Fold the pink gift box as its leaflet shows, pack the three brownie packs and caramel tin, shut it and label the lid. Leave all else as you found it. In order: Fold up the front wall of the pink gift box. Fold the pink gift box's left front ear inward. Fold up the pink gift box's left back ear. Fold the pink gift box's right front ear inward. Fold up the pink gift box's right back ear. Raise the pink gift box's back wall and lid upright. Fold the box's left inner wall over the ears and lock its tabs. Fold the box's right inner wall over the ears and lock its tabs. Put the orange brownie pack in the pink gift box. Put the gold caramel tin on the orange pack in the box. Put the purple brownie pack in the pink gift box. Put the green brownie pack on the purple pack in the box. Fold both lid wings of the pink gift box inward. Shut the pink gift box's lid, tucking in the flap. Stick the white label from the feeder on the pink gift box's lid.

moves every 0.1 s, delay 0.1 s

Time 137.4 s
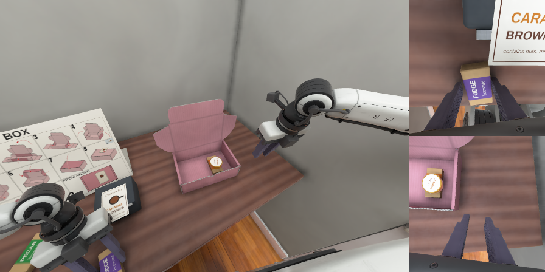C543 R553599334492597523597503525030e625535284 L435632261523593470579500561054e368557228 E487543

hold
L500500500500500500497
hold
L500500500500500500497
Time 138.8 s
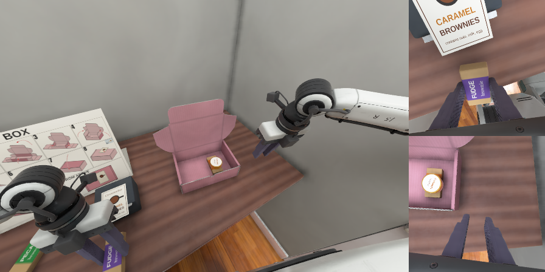C543 R553599334492597523597502525030e625535284 L443618268517596479597486518046e371556238 E487543

L520489517511531497500
L520490518510531498500
L521490520510530498500
L522490522510530499500
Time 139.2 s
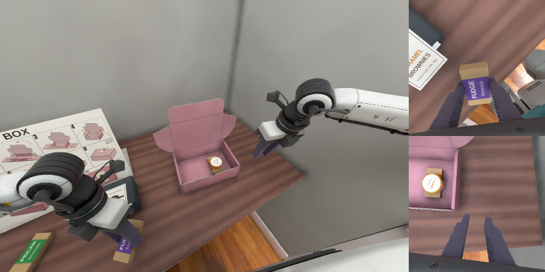C543 R553599334492597523597502525030e625535284 L452614276513598488594484470046e377557251 E487543

L522490525510531500500
L524489529510531501500
L527488536509531501500
L529489541509531502500
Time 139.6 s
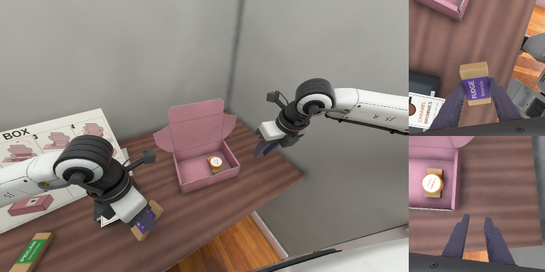C543 R553599334492597523597502525030e625535284 L463609289508600497570492429046e388556267 E487543

L528490543508531503500
L526492543508531504500
L522494539508532504500
L518496534508532505500
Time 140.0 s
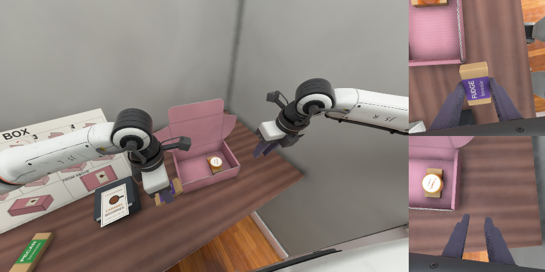C543 R553599334492597523597502525030e625535284 L474606307503600506529505404046e402552280 E487543

L516497531507531506500
L515498529507531506500
L514499527506531507500
L512500525506531508500
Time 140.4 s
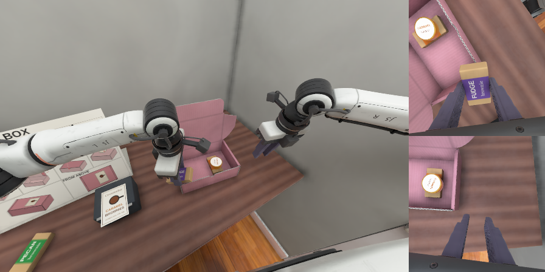C543 R553599334492597523597502525030e625535284 L481605319498599515482514403046e412547286 E487543

L512500524506531509500
L511501523505531509500
L510502522504531510500
L510503522504531511500
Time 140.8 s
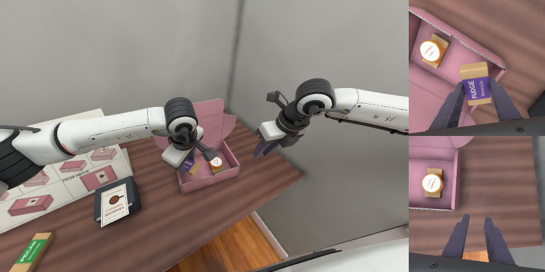C543 R553599334492597523597502525030e625535284 L486606330493597524438515423046e420543289 E487543

L511506522504531512500
L510511521503529512500
L508521519503525511500
L507531515502521509500
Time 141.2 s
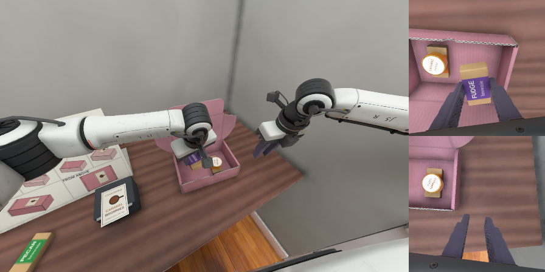C543 R553599334492597523597502525030e625535284 L490611339489594533410504457046e428542291 E487543

L504540508501513506500
L502543503
L500536500
L500525499501500499518
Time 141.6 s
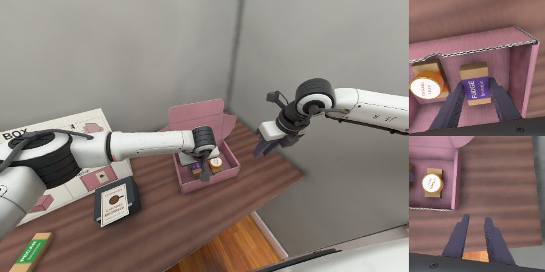C543 R553599334492597523597502525030e625535284 L491628341487593535405499468046e432549291 E487543

L500513499
L500504499500500500500
L500501500
hold
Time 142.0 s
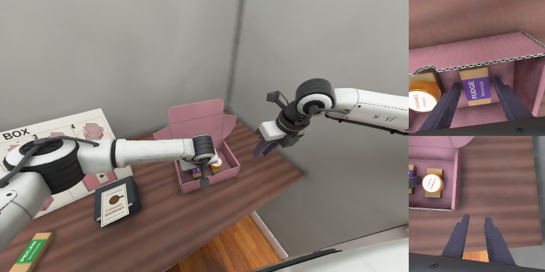C543 R553599334492597523597503525030e625535284 L491632341488593535405500468064e432551291 E487543

hold
L500495500
L500473500
L498450499
L490446494499500500500
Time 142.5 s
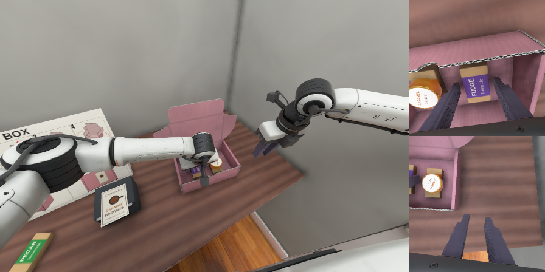C543 R553599334492597523597503525030e625535284 L491624341488593536405500468064e430545291 E487543

L479455488
L465470480498501500500
L453483472497502500503
L446493468496502500500
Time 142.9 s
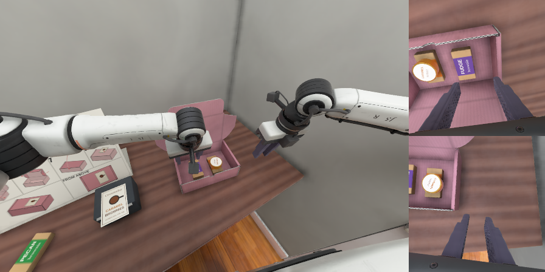C543 R553599334492597523597503525030e625535284 L480607334489593534405500469064e413536287 E487543

L445498467495502500500
L446501467495503500500
L446501466495503500504
L445501465493503500500
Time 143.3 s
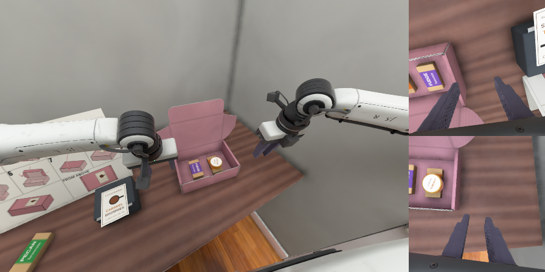C543 R553599334492597523597503525030e625535284 L457606320491595529404499474068e390535272 E487543

L446501466492504500500
L446501466492505499500
L446501466492506499500
L446502465491506499500
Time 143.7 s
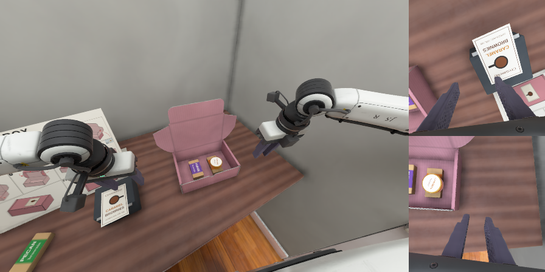C543 R553599334492597523597503525030e625535284 L433605306494598520402498481068e372535248 E487543

L447503465491506499500
L447505466492505499500
L446508467493505499503
L447511467494504499500
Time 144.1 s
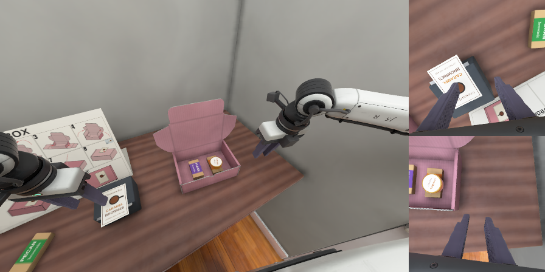C543 R553599334492597523597503525030e625535284 L410607291498600509401499489068e365537223 E487543

L447513468495504500500
L448516469495504500500
L450519470496503500500
L458524475497502500500
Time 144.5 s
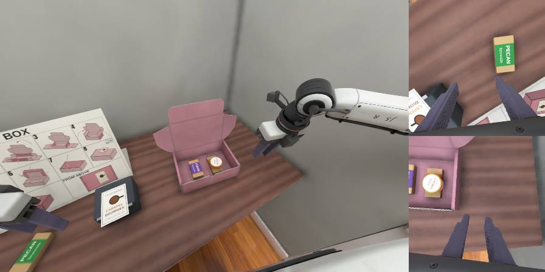C543 R553599334492597523597503525030e625535284 L387613278500600502400500495071e366538203 E487543

L467525481498501500500
L482516489
hold
L500500500
